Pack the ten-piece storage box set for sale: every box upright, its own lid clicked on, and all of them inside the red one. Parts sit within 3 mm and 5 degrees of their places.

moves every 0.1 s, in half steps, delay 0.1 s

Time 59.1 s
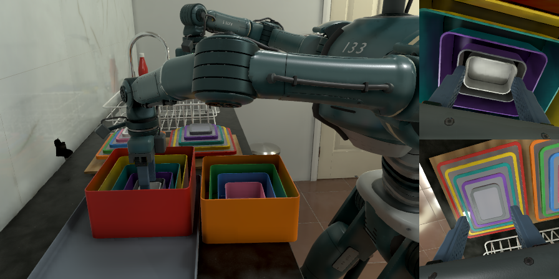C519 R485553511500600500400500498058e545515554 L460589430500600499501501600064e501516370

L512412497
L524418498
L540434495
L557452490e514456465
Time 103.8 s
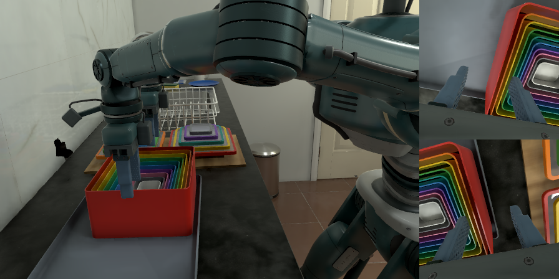C519 R458573461500600500500500600058e508512518 L458572398500600500501500600057e508504344

R435484482500496500500 L442484524500498500500
R423490477 L432490530500496500500
R420490475500496500500 L426492533500496500500
R431492477 L436494528500496500500
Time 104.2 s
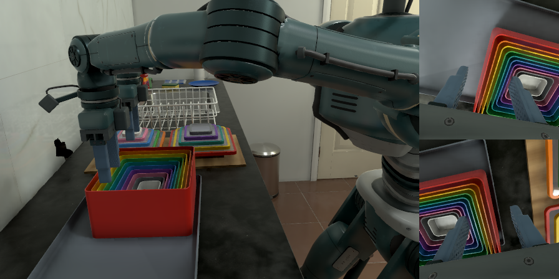C519 R445568457501600500498500600058e503512506 L446568403501600500498500600057e504507357

R451496485502498500500 L455496519
R472498492 L475496510
hold
L498500500
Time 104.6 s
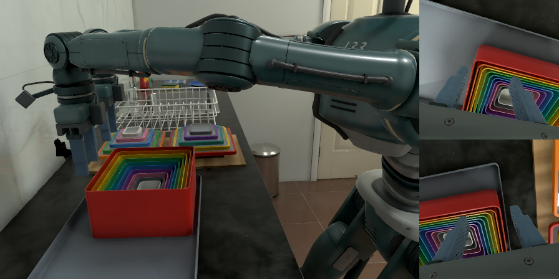C519 R434567454501600501496499600058e499514489 L436567408501600500497500600057e502512374

hold
hold
B500498500
B500495500
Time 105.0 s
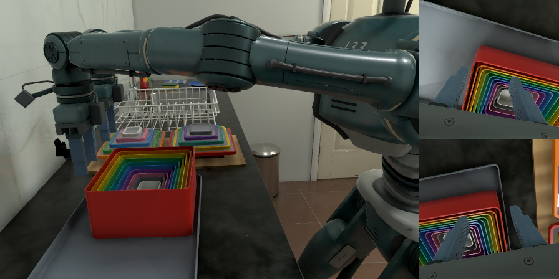C519 R434567454501600501496499600058e499514490 L436567408501600500497500600057e502512374

B500491500
B500487500
B500484500
B500481500
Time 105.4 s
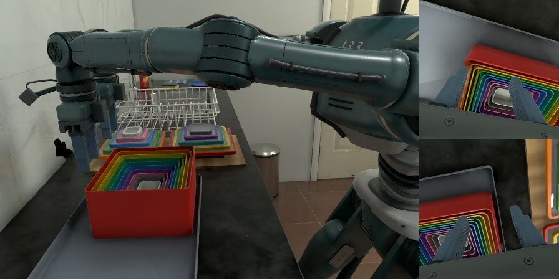C519 R434567458501600501496499600058e499514493 L435567413501600500497500600057e502512378

B500478500
B500475500
B500472500
B500469501
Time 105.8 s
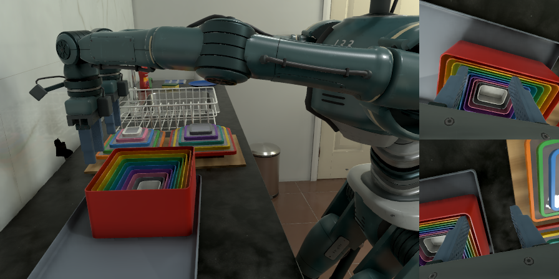C519 R433567468501600501496499600058e499514503 L435567423501600500497500600057e502512387

B500467501
B500466500
B500465500
B500464500
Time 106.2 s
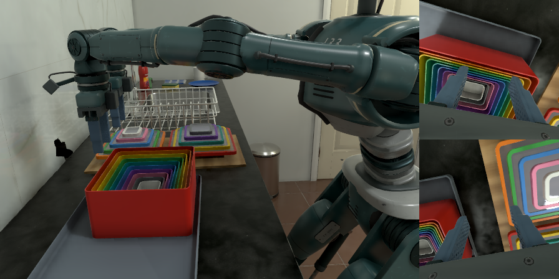C519 R433567483501600501496499600058e499514517 L435567438501600500497500600057e502512402

B500462500
B500462500
B500462500
B500462500
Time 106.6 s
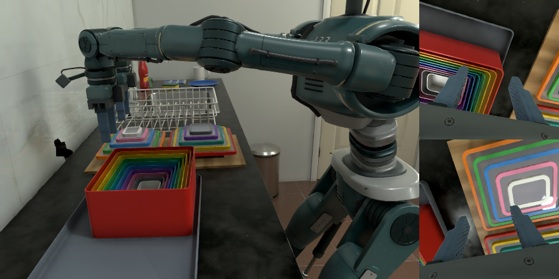C519 R433567500501600501496499600058e498514534 L435567454501600500496500600057e501512418

B500463501
B500465501
B500467500
B500468500
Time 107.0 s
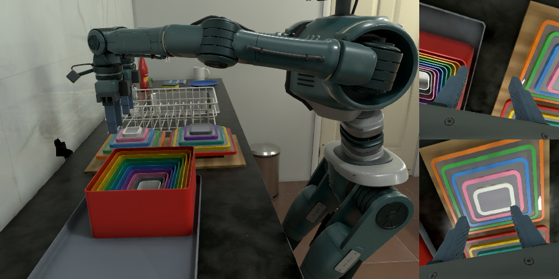C519 R432567516501600501496499600058e498514550 L434567470501600500496501600057e501512434

B500470500
B500472500
B500475500
B500479500
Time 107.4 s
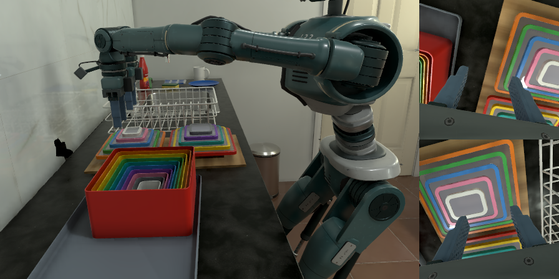C519 R432567529501600501496499600058e497514563 L434567483501600499496501600057e501512448

B500482500
B500485500
B500488500
B500492500
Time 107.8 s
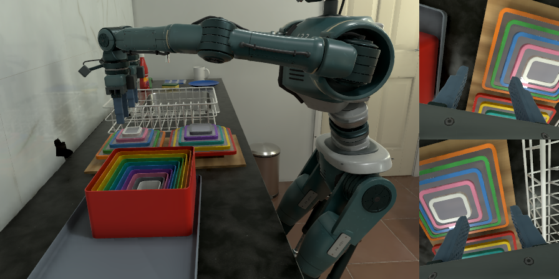C519 R432567536501600501496499600058e497514572 L434567491501600499496501600057e500512456

B500496500
hold
hold
hold
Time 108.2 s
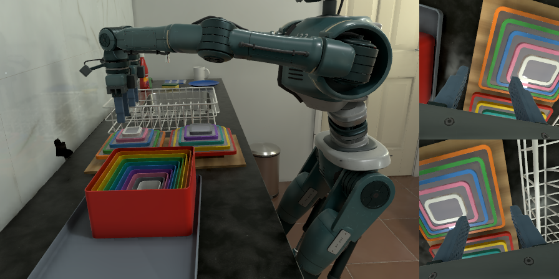C519 R432567538501600501496499600058e497514574 L434567492501600500496501600057e500512458

hold
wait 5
R502524506500500500522 L500524506500500500530
R501548510498500500500 L499548510
R499564508 L497564508
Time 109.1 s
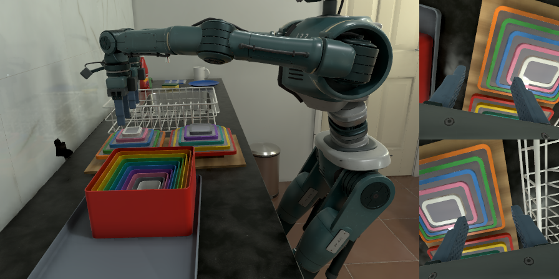C519 R432571539501600501496499600065e497515575 L434570493501600500496500600068e500513458

R498564502 L500564502
R500552500 L500552500
R500534500 L500534500
R500516498 L500516504
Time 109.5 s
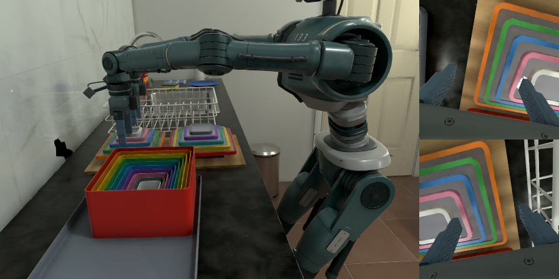C519 R432583539501600500496500600080e497522577 L433582494501600500496500600087e499520459

R501504492 L499504508
R501500490 L499500510
R501500492 L499500508
hold
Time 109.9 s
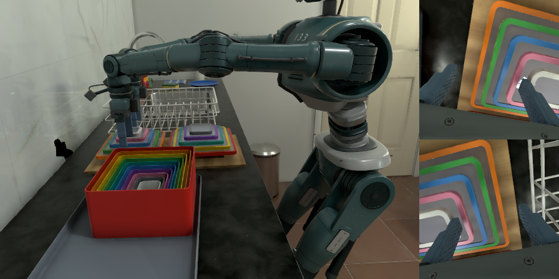C519 R432584538501600500496500600079e497523576 L433584495501600499496501600087e499521460

hold
R503474488 L502474502
R507450482 L506450496
R516440467 L515440481502502502500
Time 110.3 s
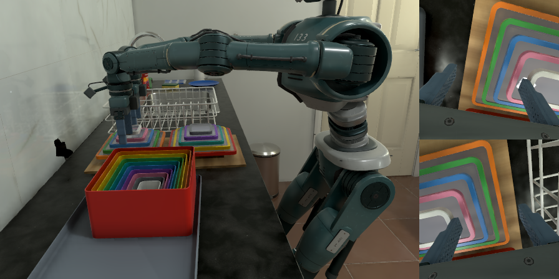C519 R432581538501600501496499600079e497522575 L433580494501600499496501600086e499520460

R523444449498500500500 L522444463
R535458428498502500500 L530458444502502500500
R544472411 L539474426
R549486401498502500500 L546486417502502498500
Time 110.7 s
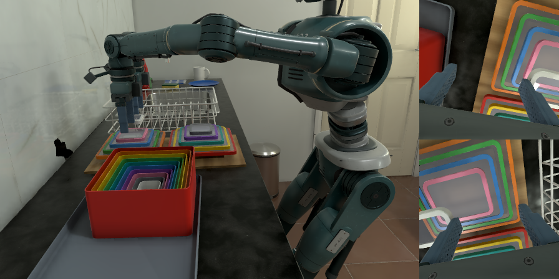C519 R438571527501600501497499600079e497516574 L439570483500600498497502600086e501511445

R551494399 L548494415502502498500
R551500397 L548498415502504498500
R553500395496502500500 L548498413e546486409
R551498397 L548500415e550490417
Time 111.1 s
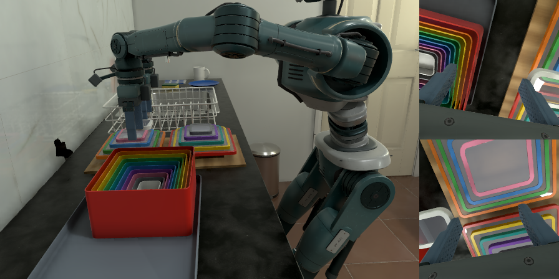C519 R448570507501600501499499600079e497514565 L449569463500600498499502600086e508506423

R549500401 L548500419502502500500e551496423
R539504420498500500500 L536504438e542502443
R528508444 L525508462504504498500
R514506469 L513506487
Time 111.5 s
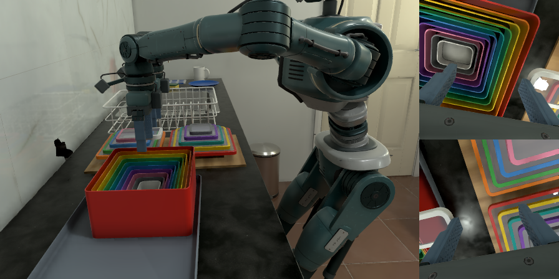C519 R457570490500600502500498600079e499514553 L457570446500600498500502600086e519505406

hold
hold
hold
R503500490 B500504500
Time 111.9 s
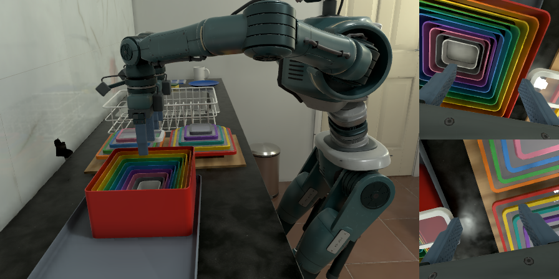C519 R458571488501600502500498600079e499514550 L458571444500600499501501600086e520506404

B500509500
R503498490496500500500 L502500506 B500516500
B500522500
B500527500
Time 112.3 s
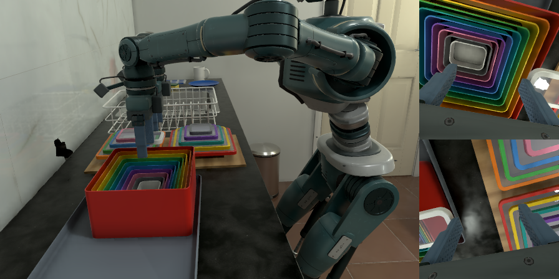C519 R459571483501600501500499600079e499515547 L458571439500600498501502600086e521506400

L501498508502500500500 B500530500
L501498508 B500532500
B500533500
B500533501
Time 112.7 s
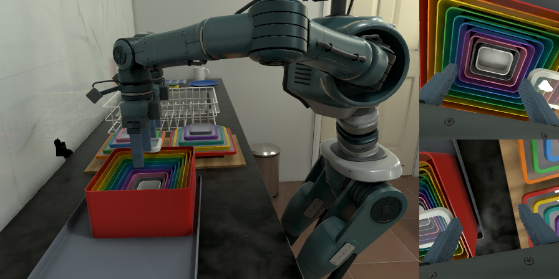C519 R459571469501600501500499600079e499514534 L459571426500600498500502600086e521506387

B500532501
B500529500
B500526500
B500521500
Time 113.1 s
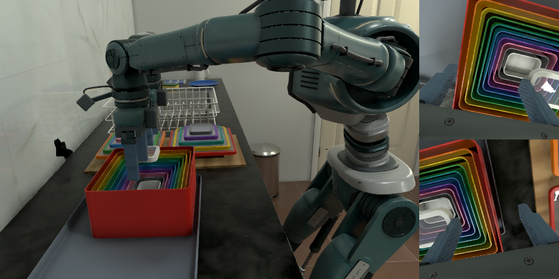C519 R459571455501600502500498600079e500514519 L459571412500600498500502600086e521506373

R503500492 B500514500
B500508500
hold
hold
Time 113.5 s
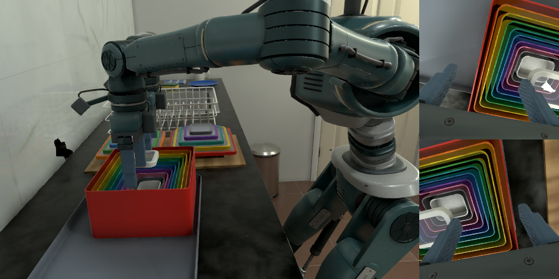C519 R459571450501600502500498600079e500514512 L459571406500600498500502600086e522506366

hold
hold
hold
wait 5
R502516496496502500500 L501518512504502500500
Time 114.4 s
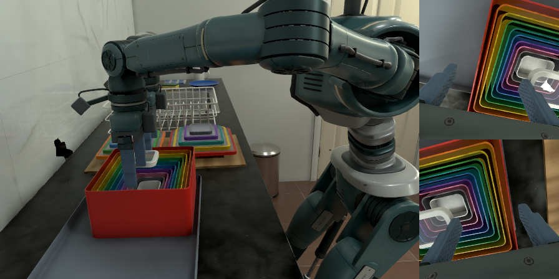C519 R459571450501600502500498600079e500515512 L459571406500600498500502600086e522506366

R504536500 L501538516504504500500
R504552498496502500500 L499552514
R502558496 L499558510
R502550494 L501550508
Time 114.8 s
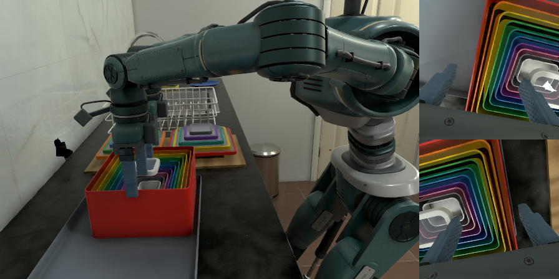C519 R460578451501600501501499600079e499518514 L459578407500600498501502600086e520509366

R502536494498500500500 L501536508
R500522494 L501524508
R500516494 L501514508
L501508508
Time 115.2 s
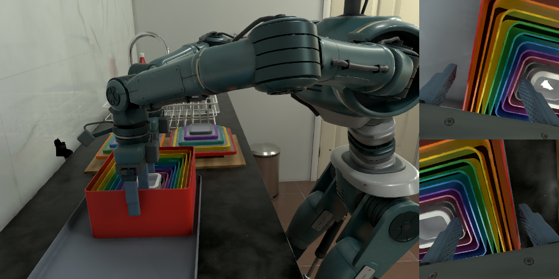C519 R460587451501600501501499600079e499522514 L459586407500600499501501600086e519513367

hold
hold
hold
R503500492 L500500506502502500500
R503502492
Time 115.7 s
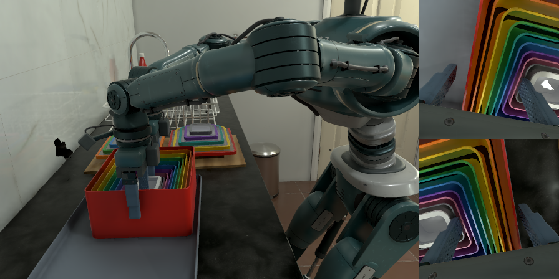C519 R460588451501600501501499600079e499523514 L459588407500600499501501600086e519513367

R502502496 L502500504
R502500498 L502500502
R500498500 L500500500
R500498502498502500500
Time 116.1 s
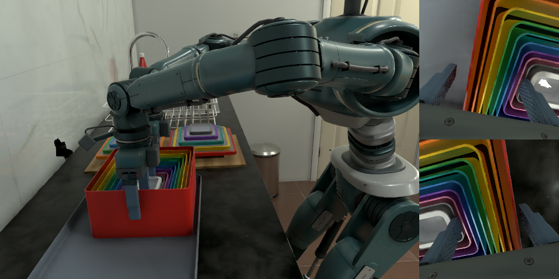C519 R460588451501600501501499600080e499523515 L459588407500600499502501600087e519513366

L500498498
hold
L500500500
hold
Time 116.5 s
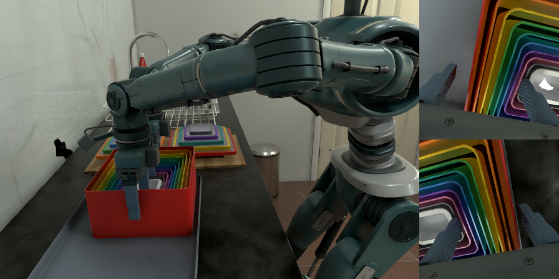C519 R460588451501600500502500600080e499523515 L459588407500600499502501600087e519513366

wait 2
R498500494500498500508 L501498512
R497500486502496502500 L503500522500498498500
R499506490 L501506516
R500512496500498500500 L500512504
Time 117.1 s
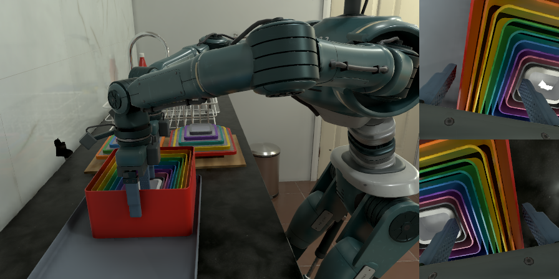C519 R460588450500600500501500600088e499523513 L460588410500600499502501600087e518513367

R500516500 L500516500
R502516500 L502516500
hold
hold
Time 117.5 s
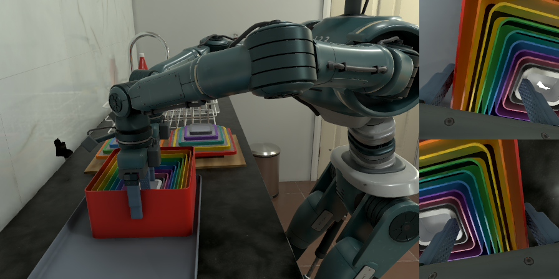C519 R460590449500600499500501600088e499524513 L460589410500600500501500600087e518514367

hold
R502484500 L502490500
R502454500 L502468500
R500420498 L500438500
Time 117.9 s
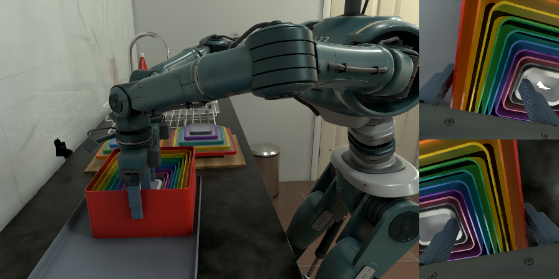C519 R460589449500600499500501600088e499524514 L460589410501600500501500600087e518514367

R502404500 L502422500e510460501
R505418510 L503430508
R507442522 L507446522
R511468545 L513468543
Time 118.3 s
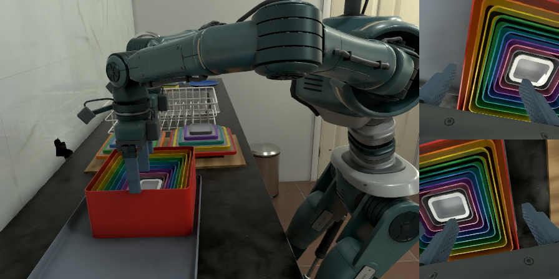C519 R461569451500600500500500600088e499512516 L460573412501600500501500600087e520506368

R518484565 L520484561
R524494586 L527494578
R529498600500498500500 L530498588500498500500
R531500606 L532500592
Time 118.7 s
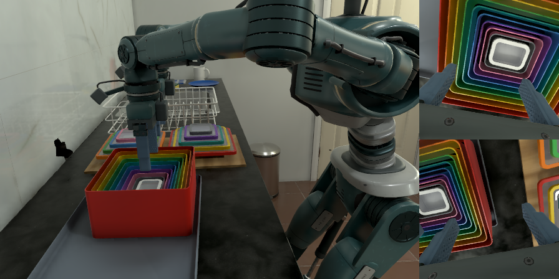C519 R465566467500600500499500600088e499509538 L465570426501600499501501600087e516503374

R529502606 L532500594
R529502606 L532502594500498500500e476484555
R531502608500498498500 L532500594
R531500608 L534500592
